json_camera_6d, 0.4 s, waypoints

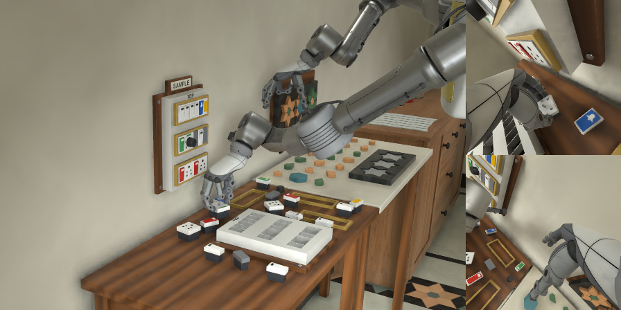R 163 -154 1764, -2 96 29, -96 -10 25, 104, tips 9 -10 133, 26 112 135, 6 113 135, -11 43 71. L -40 135 1582, -2 96 29, 77 -17 62, 38, tips 14 -22 134, 25 -77 136, 6 -77 135, -11 -46 60. Camera 647, 2 -96 -29
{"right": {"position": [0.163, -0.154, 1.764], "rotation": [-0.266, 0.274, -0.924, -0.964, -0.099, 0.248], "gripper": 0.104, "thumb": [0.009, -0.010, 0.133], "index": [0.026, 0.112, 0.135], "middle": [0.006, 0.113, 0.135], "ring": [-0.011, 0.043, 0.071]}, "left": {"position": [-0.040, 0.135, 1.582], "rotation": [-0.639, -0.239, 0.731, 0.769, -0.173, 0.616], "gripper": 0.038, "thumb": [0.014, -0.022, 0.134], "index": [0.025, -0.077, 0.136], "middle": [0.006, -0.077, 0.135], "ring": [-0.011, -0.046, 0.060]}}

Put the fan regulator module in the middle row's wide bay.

{"right": {"position": [0.159, -0.136, 1.759], "rotation": [-0.148, 0.283, -0.948, -0.989, -0.064, 0.135], "gripper": 0.087, "thumb": [0.011, 0.002, 0.134], "index": [0.026, 0.102, 0.135], "middle": [0.006, 0.102, 0.135], "ring": [-0.012, 0.043, 0.072]}, "left": {"position": [-0.036, 0.124, 1.574], "rotation": [-0.528, -0.258, 0.809, 0.849, -0.139, 0.510], "gripper": 0.024, "thumb": [0.017, -0.054, 0.125], "index": [0.024, -0.059, 0.132], "middle": [0.006, -0.062, 0.130], "ring": [-0.011, -0.046, 0.060]}}
